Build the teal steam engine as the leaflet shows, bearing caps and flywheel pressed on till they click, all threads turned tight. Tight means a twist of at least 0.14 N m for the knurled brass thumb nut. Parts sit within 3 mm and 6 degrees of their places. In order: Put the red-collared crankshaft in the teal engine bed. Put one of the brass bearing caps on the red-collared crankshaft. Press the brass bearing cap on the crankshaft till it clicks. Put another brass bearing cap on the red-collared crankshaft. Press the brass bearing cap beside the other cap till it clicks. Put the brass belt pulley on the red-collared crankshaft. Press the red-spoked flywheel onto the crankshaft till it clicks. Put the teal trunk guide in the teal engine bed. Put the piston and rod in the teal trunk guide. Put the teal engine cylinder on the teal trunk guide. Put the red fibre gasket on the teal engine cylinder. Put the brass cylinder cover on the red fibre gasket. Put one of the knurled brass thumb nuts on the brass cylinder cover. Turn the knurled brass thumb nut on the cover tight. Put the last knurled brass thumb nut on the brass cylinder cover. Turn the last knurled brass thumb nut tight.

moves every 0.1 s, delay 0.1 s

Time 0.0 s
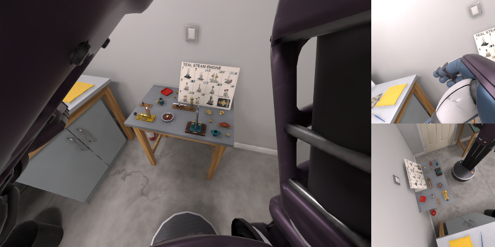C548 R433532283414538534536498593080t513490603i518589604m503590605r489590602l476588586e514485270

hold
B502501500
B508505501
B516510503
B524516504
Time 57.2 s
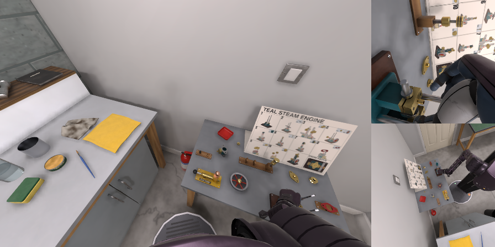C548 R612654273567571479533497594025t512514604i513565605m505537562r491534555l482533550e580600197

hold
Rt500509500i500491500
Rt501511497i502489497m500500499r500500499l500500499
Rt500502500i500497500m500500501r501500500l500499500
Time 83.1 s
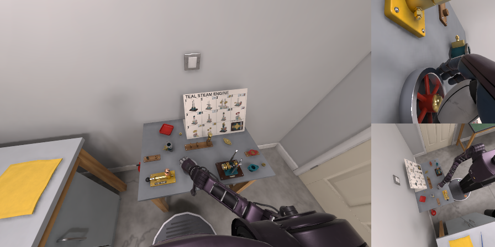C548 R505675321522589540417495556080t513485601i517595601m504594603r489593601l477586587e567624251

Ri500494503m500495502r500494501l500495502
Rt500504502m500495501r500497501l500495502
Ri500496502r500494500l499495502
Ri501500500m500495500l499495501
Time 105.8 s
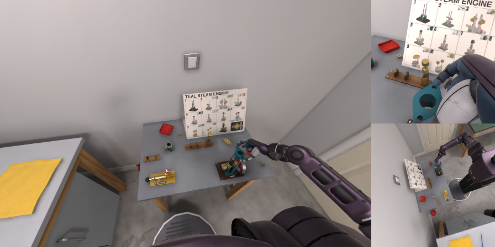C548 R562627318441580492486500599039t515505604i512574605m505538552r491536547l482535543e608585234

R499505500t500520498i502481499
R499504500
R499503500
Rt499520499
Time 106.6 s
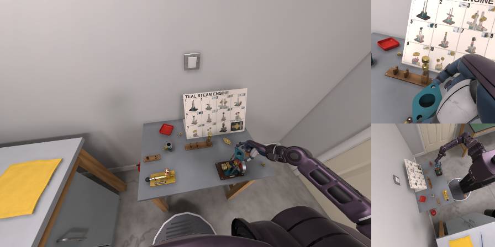C548 R562629318441581492486500599039t515504605i513574605m505538552r491536547l482535543e608585235

R499493500
R499492500
hold
hold
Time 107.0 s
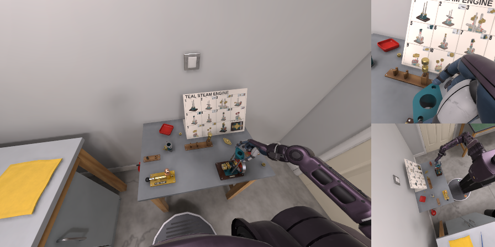C548 R562627318441581492486500599039t513505605i512574605m505538552r491536547l482535543e608584234

hold
R499499501
hold
R498500500500499500500
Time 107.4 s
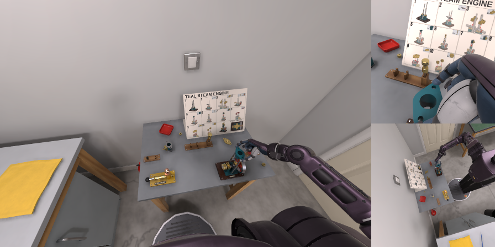C548 R562626318441581492486500599039t513505605i512574605m505538552r491536547l482535543e608584234

R498503500500498499500
R498505501500498499500
R498505501
R499504500
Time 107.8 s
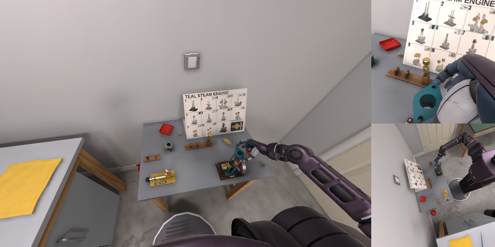C548 R562628318442581491484500599039t513505605i512574605m505538552r491536547l482535543e608585235

R499504500t500520498
R499503500
hold
hold
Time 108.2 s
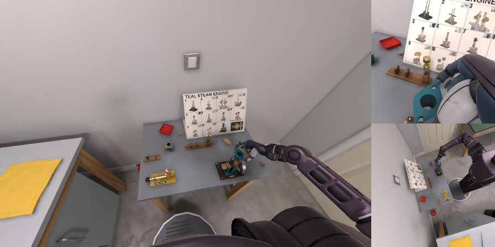C548 R562629318442581491484500599039t512504605i512574605m505538552r491536547l482535543e608585235

hold
hold
hold
R498501501
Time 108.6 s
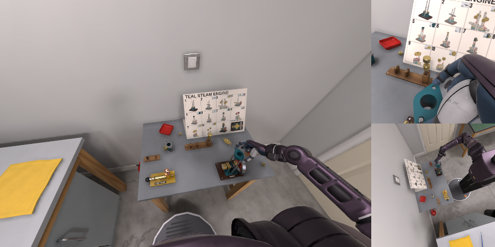C548 R562629318442581491484500599039t512504604i512574605m505538552r491536547l482535543e608585235

hold
hold
hold
R498507501
R499514501
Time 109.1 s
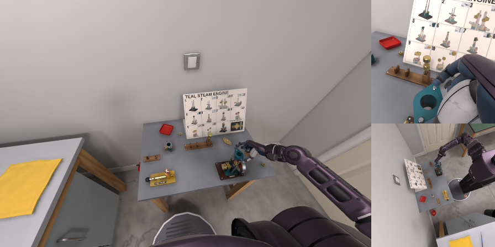C548 R562630318442581491484500599039t512504604i512574605m505538552r491536547l482535543e608585235

R499518501
R499518501
R498518501
R498518500
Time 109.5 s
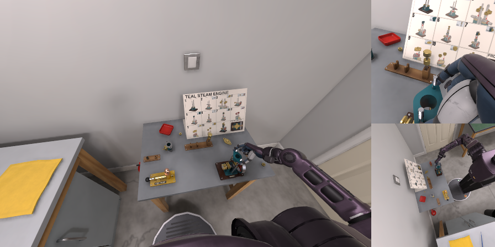C548 R562636318442581491484500599039t512504604i512573605m505538552r491536547l482535543e606588236

R499517500
R499516500
R499512501
R498508500
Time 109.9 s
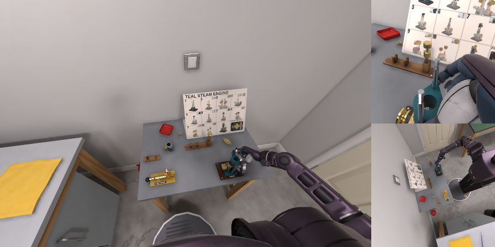C548 R562643318442581491484500599039t512504604i512574605m505538552r491536547l482535543e604592236

R499504501
Rt503520499
hold
R498501500
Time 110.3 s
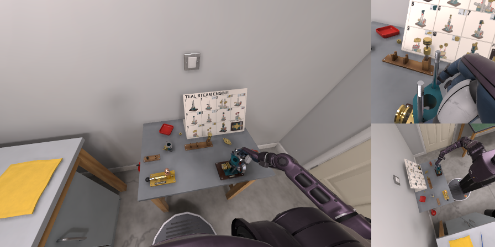C548 R562645318442581491484500599039t512504604i513574605m505538552r491536547l482535543e604594236

hold
R498501500t500510500i500491500
Rt499500500i500499500
Rt500498500i500502500
Rt500496500i500504500
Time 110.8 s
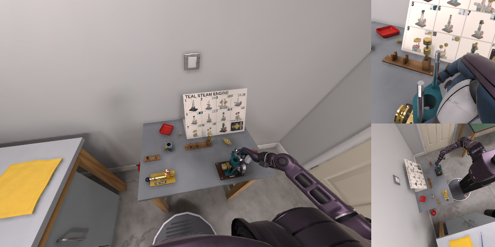C548 R562645318442581491484499599041t513502604i512574605m505538552r491536547l482535543e604594236

Rt500493500i500508500m500499502r500500501l500500501
Rt500495500m500500505r500500503l501498502
Ri500504500m500500506r500499504l500498504
Rm500500505r500497504l500499503
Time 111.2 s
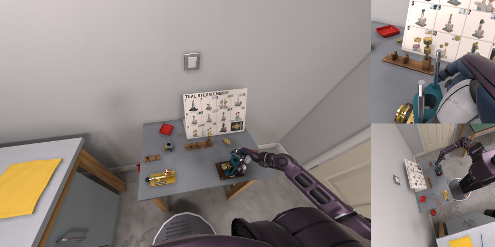C548 R562645318442581491484500599051t513496604i512582605m505537556r491536549l482534544e603594236

R504496501m500500504r500498505l500500502
R513490503m500499504l500501503
R523483504
R530477505r500500502l500500501
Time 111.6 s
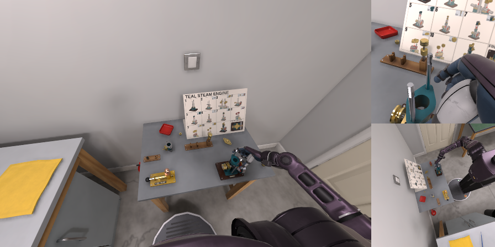C548 R565643318442581491484500599051t513496604i512583605m505537561r491534554l482533548e604593236

R526480504r500500501l501500501
R514488503
Re502496502
Rl500499501
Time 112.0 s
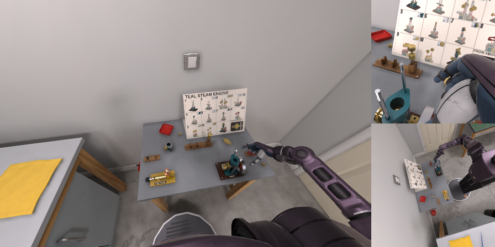C548 R574636320442581491484500599051t513496604i512583605m505536562r491534555l482533549e606589236

hold
hold
hold
R496501503503497499500t499512500i500488500
R492501507506493497500
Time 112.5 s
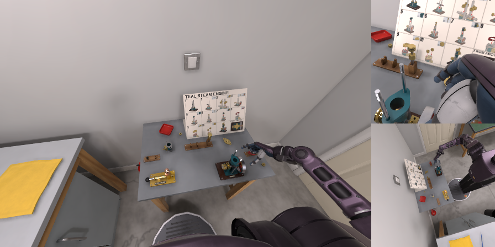C548 R574637320442581491484500599051t513496604i512583605m505536562r492534555l482533550e607588236

R488501511509489495500t500511500i501490500
R486501514511487494500t500511500i500490500
R484501515512486494500t500504500i500496500
R484501515512485494500t501517498i501482497m500500498r500500498l501501498
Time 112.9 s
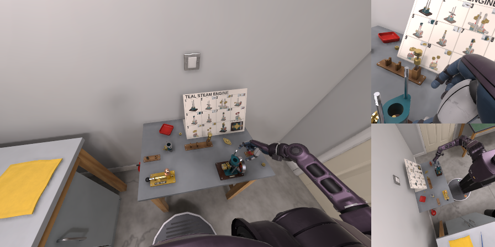C548 R571637324448585493471490595031t513509605i513569606m505536562r492534555l482532550e605591241

R484501515512485494500t500502500i500497500m500500501r501500500l501500500
R485501515513485494500i500499500m500500501r500500501
R484502514513485494500t500497501r500500501l500500501
R484502514512486494500i500502500
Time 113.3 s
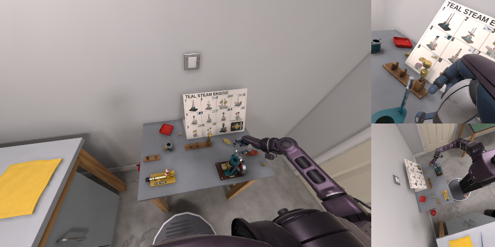C548 R565638330456590498450478584019t513517604i513561605m505536562r492534555l483533550e602596248

R485501514512486494500t500501500
R485501514513485494500
R485501514513485493500
R484502514512485493500
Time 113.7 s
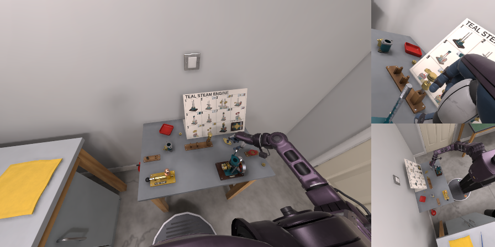C548 R559639336464593506432469567020t513516605i513563605m505536563r492534556l482533550e598600255

R485502514512485494500
R485502514512485494500
R485501514513486494500
R485501514513486494500
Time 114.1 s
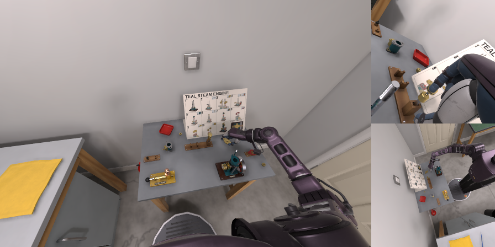C548 R553640342470594515417467545020t513516605i513563605m505536563r492534556l482533550e593603262

R484502513513485494500
R485502514512485494500
R485502514512485494500
R485502514513485493500
